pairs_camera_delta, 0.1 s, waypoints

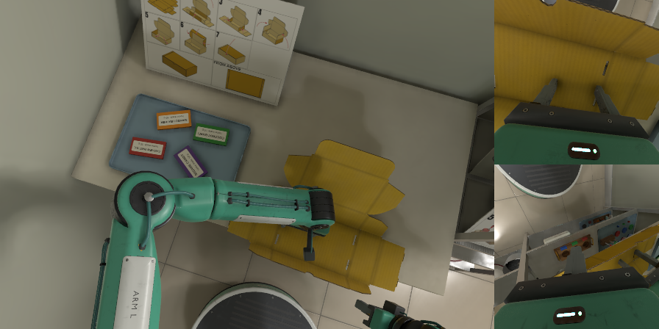R 294 364 888, -38 -5 92, -85 -38 -37, 0. L 143 175 947, -6 37 93, -96 -29 6, 75. Base. Camera 1798, 1 -22 -98

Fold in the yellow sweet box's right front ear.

R: position x=+6 y=-14 z=+0 rotation rx=-0.1 ry=+0.4 rz=+0.0 | L: position x=-1 y=+3 z=+12 rotation rx=-0.4 ry=+0.7 rz=+0.1 grip=-1 | base forward=+0 left=+0 turn_left=+0.0
